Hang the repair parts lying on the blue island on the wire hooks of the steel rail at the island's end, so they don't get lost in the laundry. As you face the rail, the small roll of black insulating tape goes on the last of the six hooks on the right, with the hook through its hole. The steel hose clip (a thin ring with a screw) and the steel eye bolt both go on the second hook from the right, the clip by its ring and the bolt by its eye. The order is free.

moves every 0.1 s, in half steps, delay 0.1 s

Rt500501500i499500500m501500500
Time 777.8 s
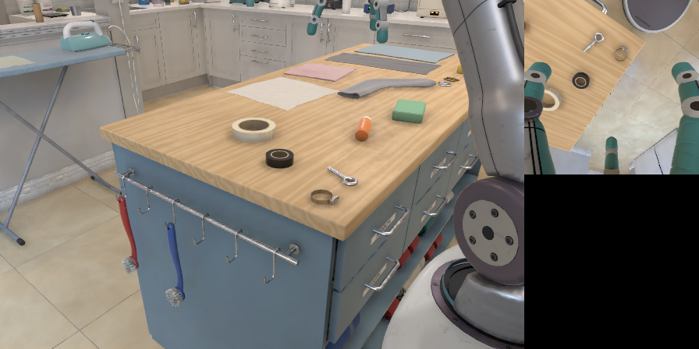C528 R537523417500600499438500421119t500431623i559534623m441534623e553495372

R498516498500504500500t500512500i490494500m510494500
R496540496500510500500
R492570493500516500500t500510499i491495499m509495499
R487596491500522500500t500507499i491495499m509495499
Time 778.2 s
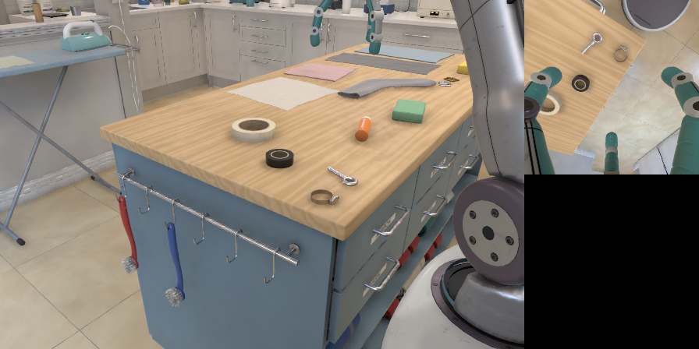C528 R536532417500600499433500426100t500443623i549528623m451528623e555492366

R483612489500526500500t500506500i490494500m510494500
R483620487502528500500t500505500i489494500m511494500
R483624487502528500500t500505500i489494500m511494500
R483624487500528500500t500507500i491495500m509495500
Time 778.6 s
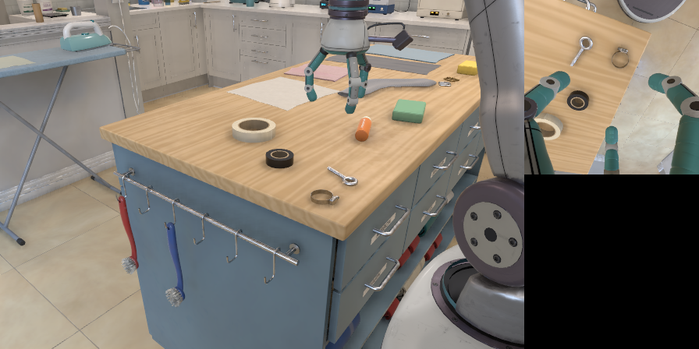C528 R532557414500600499419500441077t500450623i537521623m463521623e554491363

R483616489500528500500t500508500i496497500m504497500
R485608489502526502500t500509500i497498500m503498500
R487590491502520502500t500509500
R492566493500516500500t500500501i495497499m505497499
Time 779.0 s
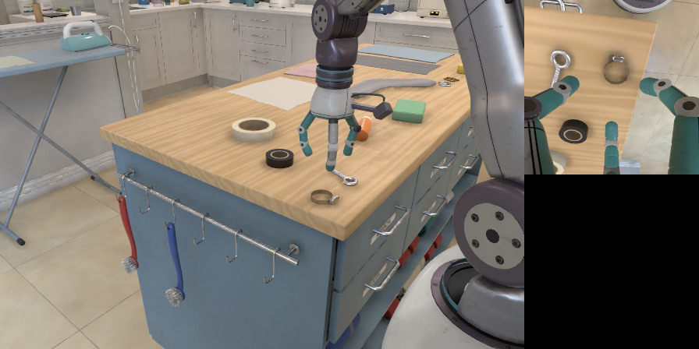C528 R528580412500600500410500456062t500461623i532519623m468519623e550494368

R496538496500510500500t500503499i490494498m510494498
R500516500t500503500i497498500m503498500
Rt500510499i494496499m506496499
Rt500502500i505503501m495503501
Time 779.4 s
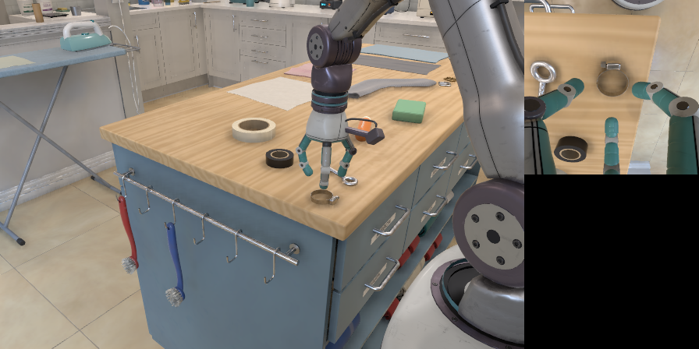C528 R528585412500600500408500461050t500465623i526515622m474515622e549496370

R500498500t500499500
hold
R500504500
R500524500
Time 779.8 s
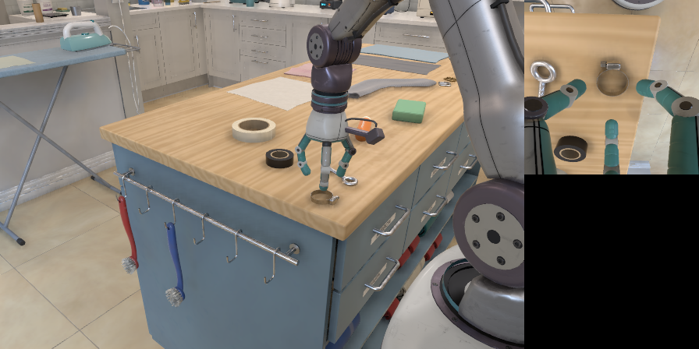C528 R528586412500600500408500460057t500465623i530517623m470517623e549496370

R500544498
R500550498
R500540500
R502522500
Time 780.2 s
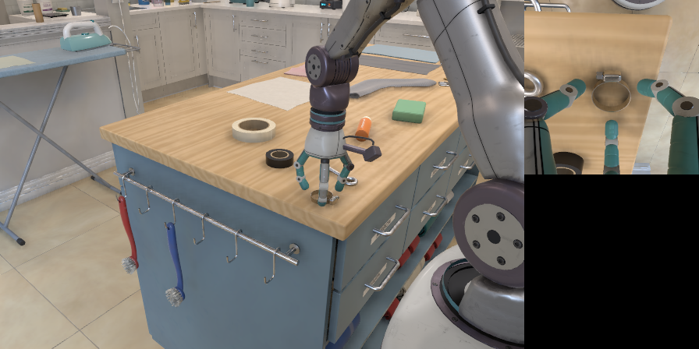C528 R527595411500600500408500460057t500464623i531518623m469518623e546499374

R502506500
Rt500501500i500500501m501500500
Rt500512500i490494500m510494500
hold
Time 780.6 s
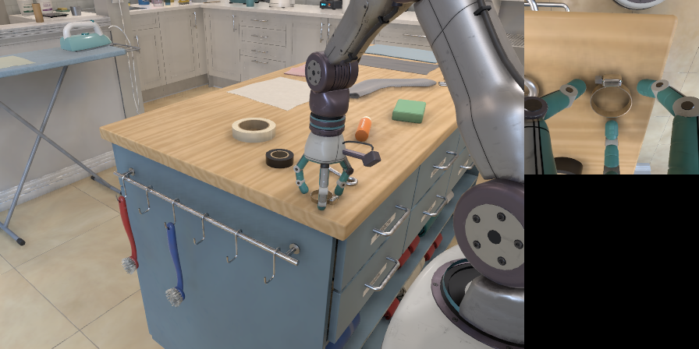C528 R527595411500600500408500461054t500467623i530517623m471517623e546499374

Rt500511500i490494500m510494500
Rt500505500i496498500m504498500
Rt500501500i500500501m501500500
Rt500504499i495497499m505497499
Rt500507497i491495497m509495497
hold
Rt500507498i490495497m509495497
hold
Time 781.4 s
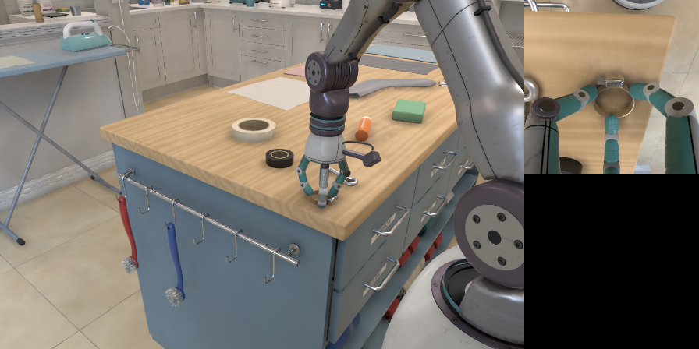C528 R527595411500600500408500460037t500477623i523513623m478513623e546499374

hold
R502500502
R502484502
R500462502
R500452500
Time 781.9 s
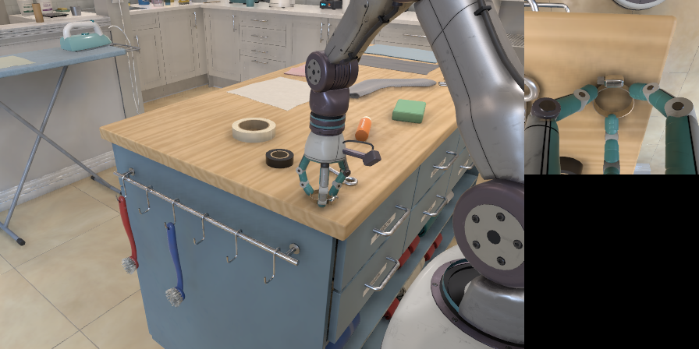C528 R527593411500600500408500460036t500477623i523513623m478513623e547498373

R502458500
R502474500
hold
hold
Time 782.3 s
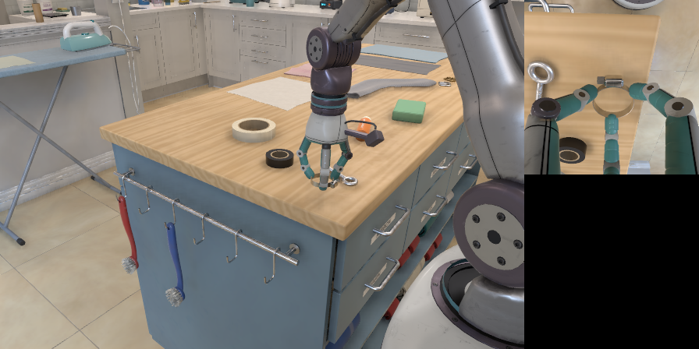C528 R527586411500600500408500460036t500477623i523513623m478512623e548496370

hold
R479498491500516500500
R457494481502536502500
R432492468502554504500
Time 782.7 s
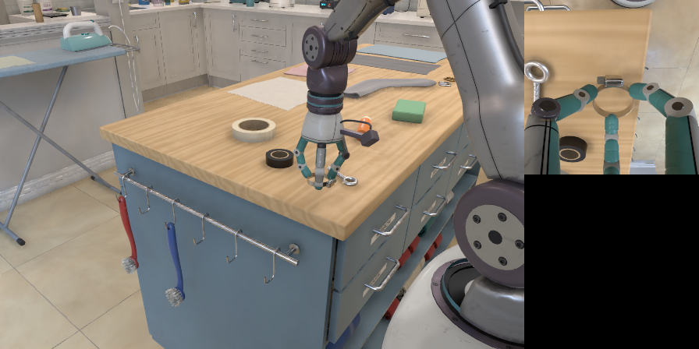C528 R523585410500600500404500472036t500477623i523513623m478512623e547496369

R413490461502568504500
R401492458502580506500
R399496458501586508500
R412508469501590510500
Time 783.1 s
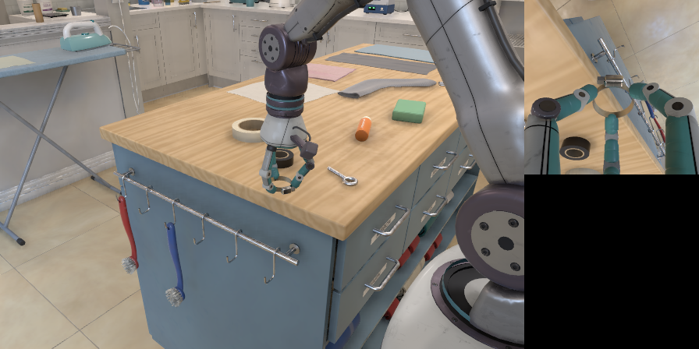C528 R503584401497600503404497527036t500477623i523513623m478512623e538497364

R427524485501590512500
R444542502501590514500
R455556513501590516500
R461562518499590516500
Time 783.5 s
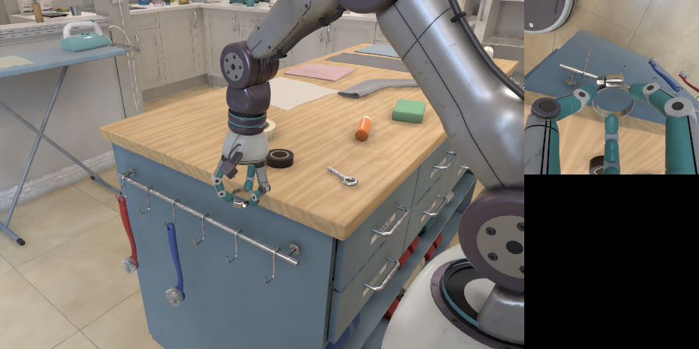C528 R490592401492599507442489581036t500477623i523513623m478512623e530502366

R465564520497590518500
R467564522497590518500
R465564522495588520500
R467564520493588520500
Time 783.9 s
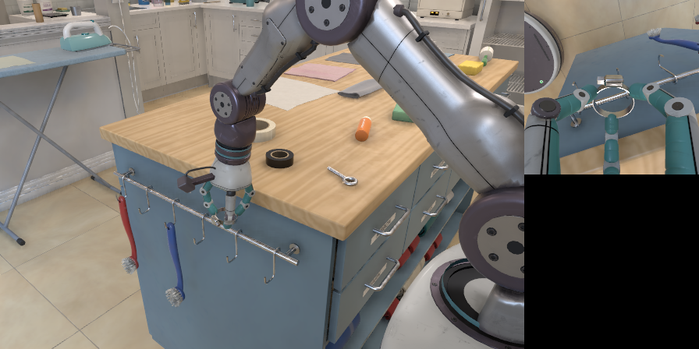C528 R482606406486598512505489599036t500477623i523513623m478512623e523512371

R469566522493584522500
R479570521493570518500
R491572521495550514500
R501564518499528508500
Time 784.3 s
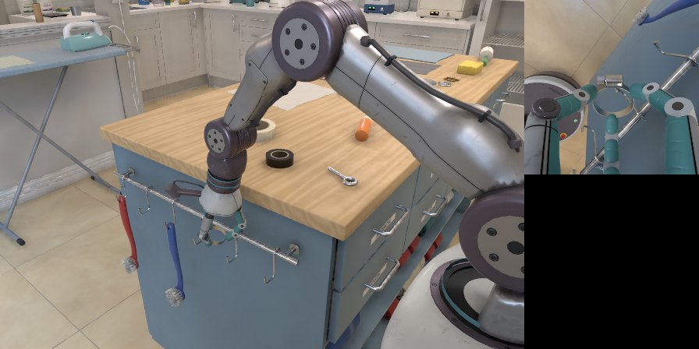C528 R477621410481597516554496584036t500477623i523513623m478512623e517523376

R507548514500512504500
R506524508
hold
R504500500
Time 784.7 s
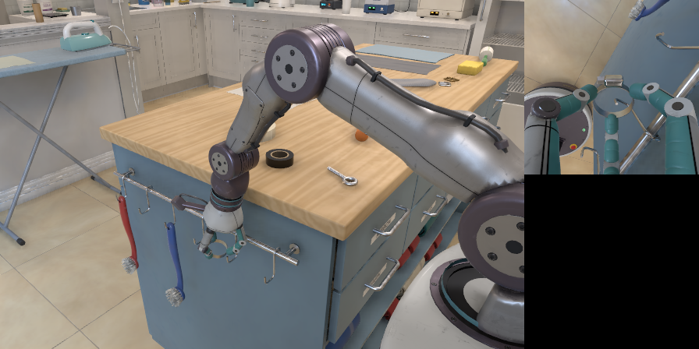C528 R477627412481597517558497581036t500477623i523513623m478512623e516528378

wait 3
R504498500
hold
R504498502
hold
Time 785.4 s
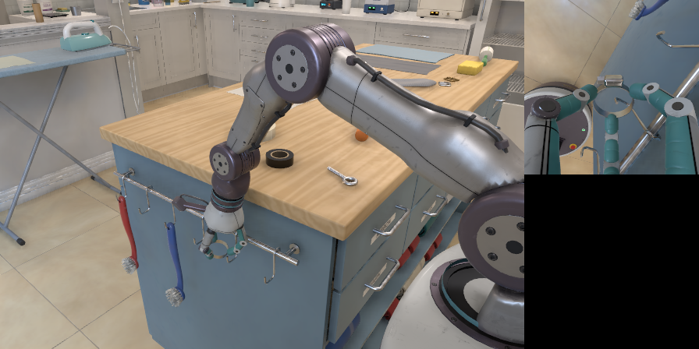C528 R477627412481597517558497581036t500477623i523513623m478512623e516528378

hold
R502498500
R508502497
R516510495500502500500
R518514497
